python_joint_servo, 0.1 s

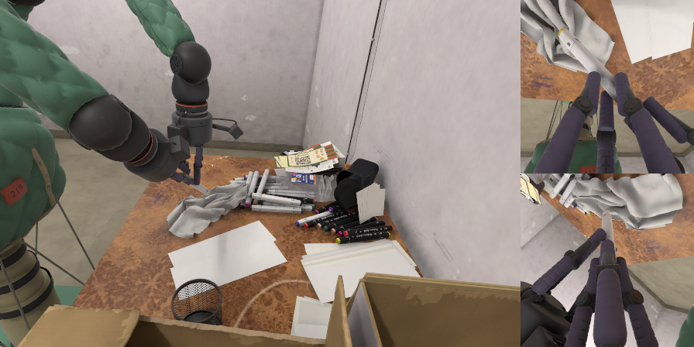R joints 5 20 41 83 46 31 -27, 571 -59 938, 24 64 -73, -25 -69 -68, 15. L joints -17 54 3 83 -20 47 -110, 584 -22 915, -2 -8 -100, 62 -78 5, 18. Torso joints 245. Camera 726 -585 1274, 1 86 -52, 100 2 6
right.servo_j([0.091, 0.351, 0.709, 1.454, 0.803, 0.543, -0.471])
right.gripper.move(0.015)
left.servo_j([-0.303, 0.939, 0.054, 1.446, -0.342, 0.829, -1.918])
left.gripper.move(0.018)
torso.move(0.245)

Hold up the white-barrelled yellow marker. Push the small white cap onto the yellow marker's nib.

right.servo_j([0.093, 0.347, 0.710, 1.457, 0.806, 0.547, -0.475])
right.gripper.move(0.000)
left.servo_j([-0.302, 0.943, 0.053, 1.442, -0.342, 0.830, -1.911])
left.gripper.move(0.038)
